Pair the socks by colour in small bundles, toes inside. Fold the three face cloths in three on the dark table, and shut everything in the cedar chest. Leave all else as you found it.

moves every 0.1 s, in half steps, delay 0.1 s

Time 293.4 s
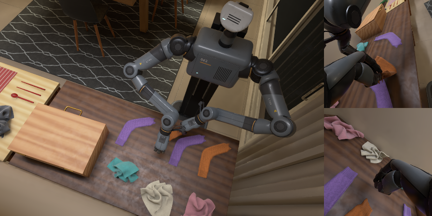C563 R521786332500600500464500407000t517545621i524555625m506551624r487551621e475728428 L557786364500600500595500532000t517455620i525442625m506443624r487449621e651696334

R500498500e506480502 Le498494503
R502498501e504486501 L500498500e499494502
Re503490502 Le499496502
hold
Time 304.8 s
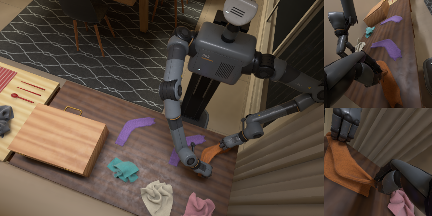C563 R581790302513599495591486461000t517546620i525559625m506557624r487552621e523688372 L619790342500600500595500532000t517455620i524442625m506443624r487449621e707691380

hold
hold
hold
hold
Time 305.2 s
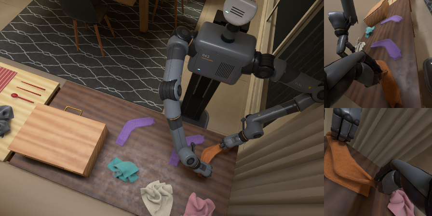C563 R581790302513599495591486461000t517546620i525559625m506557624r487552621e523688372 L619790342500600500595500532000t517455620i524442625m506443624r487449621e707691380

R499504502e489510505 L499504502
R499510504 L497510505
R500518507 L497518508
R502522508500498500500 L497524508
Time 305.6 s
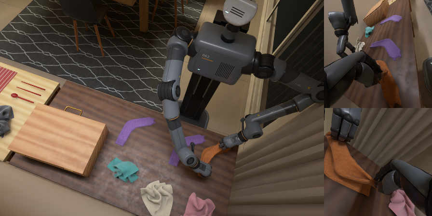C563 R581792303513599495591486461000t517546620i525559625m506557624r487552621e521691372 L618792343500600500595500532000t517455620i524442625m506443624r487449621e707693381

R503528507500496500500e500534507 L499528504
R503530502e502540508 L502530501
R505530496499498502500e513542506 L504530498
R508528491501498503500e527542506 L507528493
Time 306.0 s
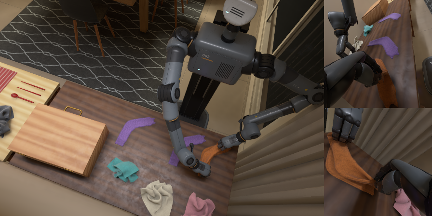C563 R582799304512599495592487463000t517546620i525559625m506557624r487552621e523698374 L618799343500600500595500532000t517455620i524442625m506443624r487449621e706699381

R512528489502498504500e538544509 L509526490
R515528488501498506500e542548509 L511528491
R514526490503500507500e543546512 L513526492
R511520491503500507500e543542515 L509522494t504478489
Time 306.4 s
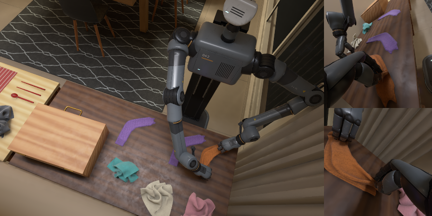C563 R584805301508600497593491464000t517546620i525559625m506557624r487552621e531708376 L621805341500600500595500532000t517455620i524442625m506443624r487449621e705702380

R507512493501500506500e535536516 L505516496
R507508497501500506500e526530515 L504512498m500509496
hold
hold
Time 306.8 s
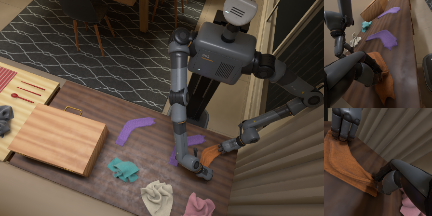C563 R585807301505600498593495464000t517546620i525559625m506557624r487552621e537714379 L622808340500600500595500532000t517455621i525442625m506443624r487449621e705703380

hold
hold
hold
hold
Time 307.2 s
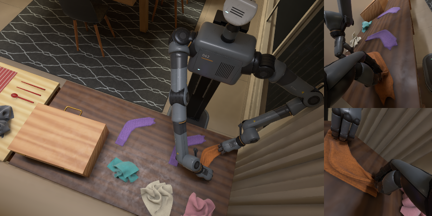C563 R585807301505600498593495464000t517546620i525559625m506557624r487552621e537715379 L622808340500600500595500532000t517455621i525442625m506443624r487449621e705703380

L503500499
Rt502512494i499488495m500497498r499506501 L504500501t502488494i499511495m500502498r499494501
Rt500488502i501507500m500512500r499515501 Lt500513502i501491500m500486501r498482502
R500498500501500503500t499467504i502519501m500523501r498526501e504510505 L503500502t500536504i502474501m500474501r497471501
Rt500462503i502525500r498526499e504510505 L503498502t500540503i502475501m500477501r497472499
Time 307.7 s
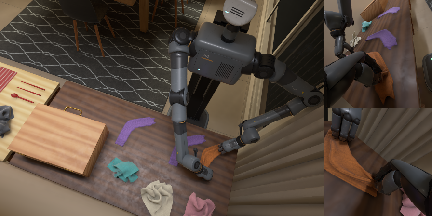C563 R585807300504600498593495464005t517541621i525562624m506564624r486562622e537715379 L622808341500600500595500532006t517460621i525438624m506436624r486437623e705703381

Rt500473501i502519500m500515500 L504498501i502478500m500484500
Rt500489499m500508499r499509499 Lt500512499i501487498m500490499r499491498
R500498500502500501500 L502500501t500503500i500495499
L502498501i500501500m500497500
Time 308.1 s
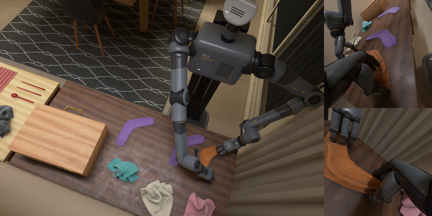C563 R585807301503600498593496464059t517509623i527584625m506583625r484584621e537716379 L623807341500600500595500532065t517494623i527411625m506414625r484414621e705702381

L503498502r500499500
R500500500499500502500 L503498502
L503498502
R500498500502500501500
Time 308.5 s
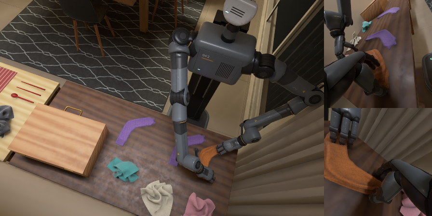C563 R585807301502600499593497464060t517508623i527585625m506585624r484585621e538716379 L624807341500600500595500532066t517495624i527412625m506411625r484412621e705701381

R500498500502500501500 L503498502
R499494502 L503494502500494500500
R499484502 L502486501500488500500
R497470501 L498474503500482500500
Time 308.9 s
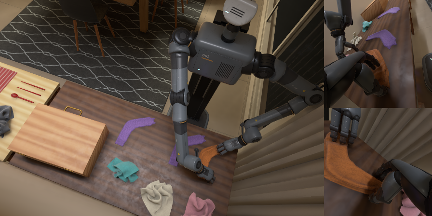C563 R585806301502600499593498464060t517508623i527585625m506585624r484585621e536712377 L625806341500600500594500535066t517495624i527412625m506411625r484412621e707701384

R498464503e462454481 L498468503500476500500
R497464505e463462487 L501470503500470500500
R497470505e472468491 L502478501500468500500
R497476505e480474494 L502486501500466500500
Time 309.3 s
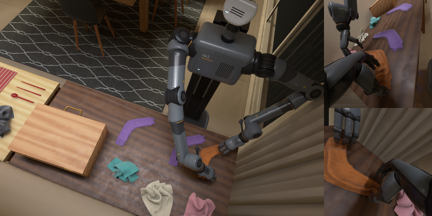C563 R585800301502600499593498464060t517508623i527585625m506585624r484585621e530705375 L624800342500600500587500550066t517495624i527412625m506411625r484412621e709703392

R496484507e481480497 L500490500500466500500
R496486507500502500500 L500492500498466499500
R493488507 L499492502498466499500
R492488509 L501494503500466500500
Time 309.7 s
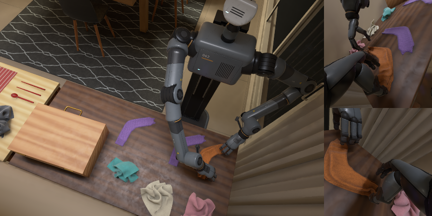C563 R584795302501600499593498464060t517508623i527585625m506585624r484585621e525699373 L625798342500600500571500570066t517495624i527412625m506411625r484412621e708711405

R492488509500502500500 L502494501500466500500
R490490508500504500500 L500494500500468500500
R492490509 L500494500500468500500
R490490508503504499500 L502496501498466499500
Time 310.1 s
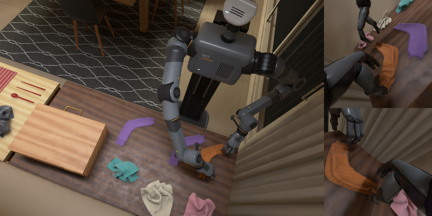C563 R582793304501600498592498462060t517508623i527585625m506585624r484585621e520694373 L625796342499600500548500587066t517495624i527412625m506411625r484412621e703722419

R489492509 L502496501498466499500
R486494510500504500500 L502496501500466500500
R487494513500504500500 L500496500500466500500e467532528
R485494512500504500500 L500498500500468500500
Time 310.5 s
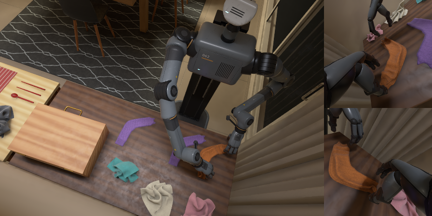C563 R580791306501600499591498459060t517508623i527585625m506585624r484585621e516691374 L625795342499600500524501597066t517495624i527412625m506411625r484412621e695730427

R486494510500506500500 L500498500498468499500
R485494512500506500500 L500498500498466499500
R484496513500506500500 L500498500500466500500
R483498515500506500500 L501498498500468500500
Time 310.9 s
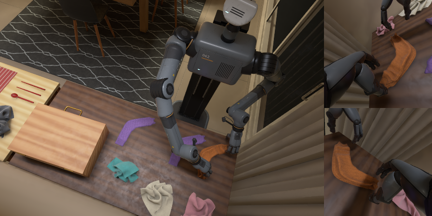C563 R576789309501600499590498455060t517508623i527585625m506585624r484585621e511688375 L625795342499600499499501600066t517495624i527412625m506411625r484412621e686737433

R481498514500506500500 L503500499500468500500
R485498512500506500500 L503500499500470500500
R486498510 L503500499498474499500e471518504
R489500509500504500500 L501500498498480499500
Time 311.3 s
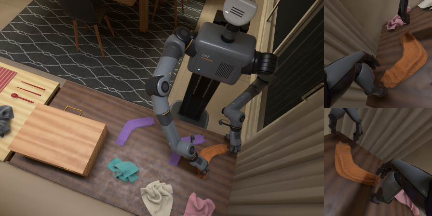C563 R573789311501600499587498451060t517508623i527585625m506585624r484585621e507687376 L626795342499600499476501597066t517495624i527412625m506411625r484412621e678741435

R493500507 L500500500501486498500
hold
L500500500
hold
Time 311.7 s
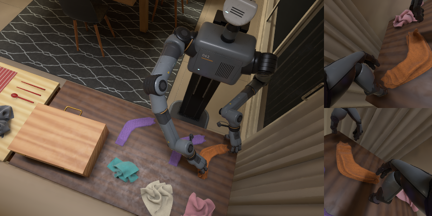C563 R571789312501600499587498450060t517508623i527585625m506585624r484585621e506686377 L626795342501600499467501595066t517495624i527412625m506411625r484412621e676743435

R500500500
Lt500498500i500502500m500503500r500503500
L500500500499506502500t500496500i500504500m500505500r500505500
L500500500497514501500m500505500r500505500
L500500500498522499500t500496500i500504500m500505500r500504500
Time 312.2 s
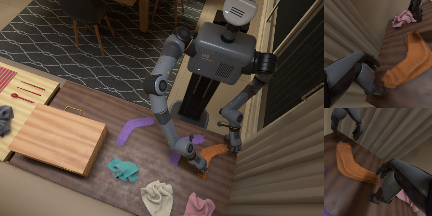C563 R571789312501600499587498450060t517508623i527585625m506585624r484585621e506686377 L626795342500600498472502596059t517492624i527416625m506416625r484416621e678742435

L500500500498528499500t500496500i500503500
L501500498497534501500t500497500m500501500
L501502498497536501500t500487499i499507499m500504499r500501500
L501502498497536501500t500498500i500501500m500501500
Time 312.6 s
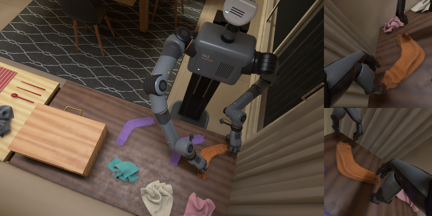C563 R571789312501600499587498450060t517508623i527585625m506585624r484585621e506686377 L626795342500600497493503600053t517488624i527419625m506419625r484418621e684738434

L503502499497536501500t500502500e548462475
L503502499499536502500
L500504500499534502500m500499500
L500504500497532501500
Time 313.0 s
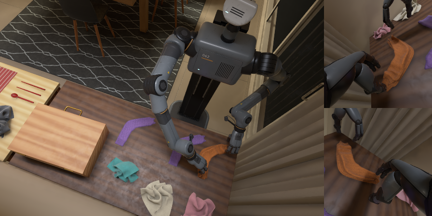C563 R571789312501600499587498450060t517508623i527585625m506585624r484585621e506686377 L626796341498600495523505597051t517487624i527419625m506420625r484419621e696728428

L501504498497532501500
L501506498499532502500
L501506498499530502500
L501506498499530502500
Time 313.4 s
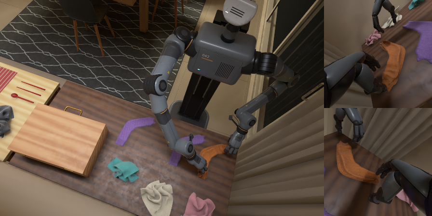C563 R571789312501600499587498450060t517508623i527585625m506585624r484585621e506686377 L626797341497600494543507590052t517487624i527419625m506419625r484419621e701723423

L500506500500530500500
L500506500500528500500
L500506500499528502500
L500506500499528502500
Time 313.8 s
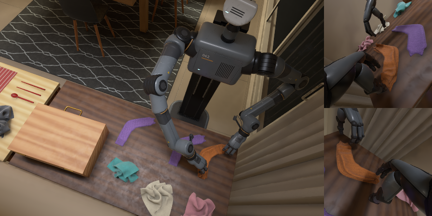C563 R571789312501600499587498450060t517508623i527585625m506585624r484585621e506686377 L626798341495600495562507578052t517487624i527419625m506419625r484419621e707716414

L500506500499526502500
L502508501500524500500
L500508500500524500500
L498508499500526500500
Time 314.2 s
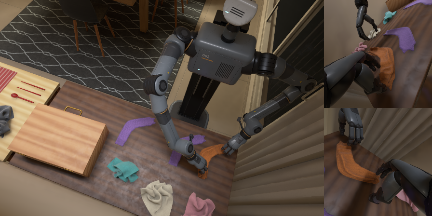C563 R571789312501600499587498450060t517508623i527585625m506585624r484585621e506686377 L626800341494600495577508563052t517487624i527419625m506419625r484419621e709708403

L500510500500526500500
L500512500500524500500
L500514500500524500500
L500516500500524500500
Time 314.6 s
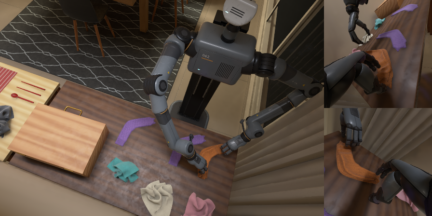C563 R571789312501600499587498450060t517508623i527585625m506585624r484585621e506686377 L626803341493600496588508547052t517487624i527419625m506419625r484419621e709702392

L500516500502522501500
L502516501502516501500
L503514499500510500500
L500514500
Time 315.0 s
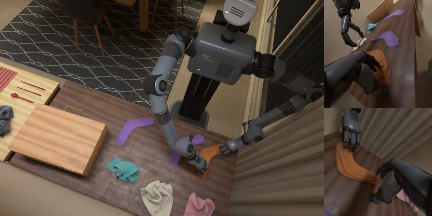C563 R571789312501600499587498450060t517508623i527585625m506585624r484585621e506686377 L627806341492600497593508536052t517487624i527419625m506419625r484419621e707700385

L499512502
L499510502
L499508502
L500510500
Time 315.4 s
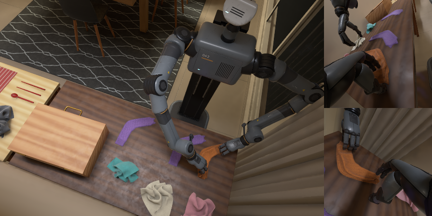C563 R571789312501600499587498450060t517508623i527585625m506585624r484585621e506686377 L627808341493600497593508535052t517488624i527419625m506419625r484419621e707702384

L500512500
Lt500499500
hold
L503512499
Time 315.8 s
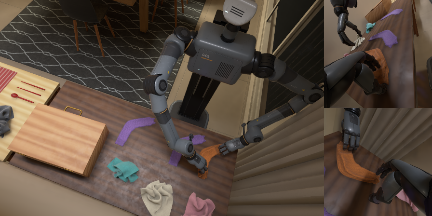C563 R571789313501600499587498450060t517508623i527585625m506585624r484585621e506686377 L626808341493600497593507535053t517488623i527419625m506419625r484419621e706702384

Lt500498500
hold
hold
hold
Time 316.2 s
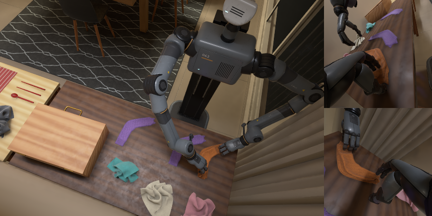C563 R571789313501600499587498450060t517508623i527585625m506585624r484585621e506686377 L626808341494600497593507535052t517488623i527419625m506419625r484419621e706702384

L498512499i500501500r500504500
Lt501492500i500504500m500502500r501506500
L497512498t501482498i499509499m500505499
L495512497499500504500t502478497i499511498m500506498r500503500
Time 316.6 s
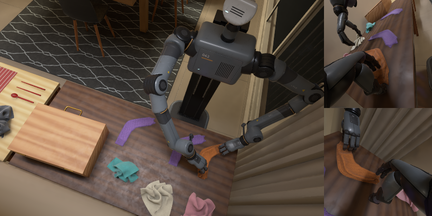C563 R571789313501600499587498450060t517508623i527585625m506585624r484585621e506686377 L626808341494600498593506536049t517488623i526424625m506421624r485424621e706702383

L492512497498500506500t502469494i499513497m500508498r500503500
L492510497t502475494i499512498m500508499r500505500
L495506497t502481495i499512498m500509500r501507500
L498504499499500502500t501487495i499512497m500509499r501507500
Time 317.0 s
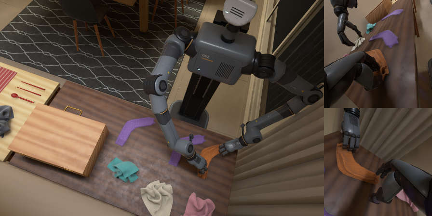C563 R571789312501600499587498450060t517508623i527585625m506585624r484585621e506686377 L625809340492600497593509535009t518458618i525436622m506430622r485428621e706704384

L497504501t501490497i499511497m500508499r501507500
L497504501499498502500t501491497m500507499r501506500
L497504498501498503500t501490496i499511497m500505499r500505500
L497504498501500503500t502489496i499512497m500505500r500505500
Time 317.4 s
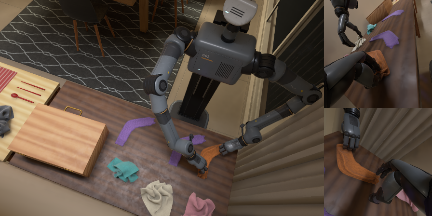C563 R571789312501600499587498450060t517508623i527585625m506585624r484585621e506686377 L624809340490599496593511536000t518455618i525439622m506439622r486437621e706705385

L497504498499500502500t502488495i499513496m500505499
L496504499499500502500t502486494i499514495m500505499r500503500
L496506499498500503500t502485493i499515494m500506498r500503500
L497506498498500503500t502484493i499516495
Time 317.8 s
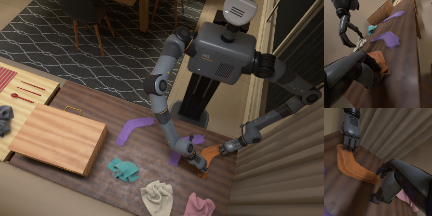C563 R571789312501600499587498450060t517508623i527585625m506585624r484585621e506686377 L623809339488599496593513535000t518455618i525440623m506441622r486441621e706705385

L497504498499500504500r500502500
L497506498499500504500m500506498
L498506499t502482492i499517493r500502500
Lm500507498
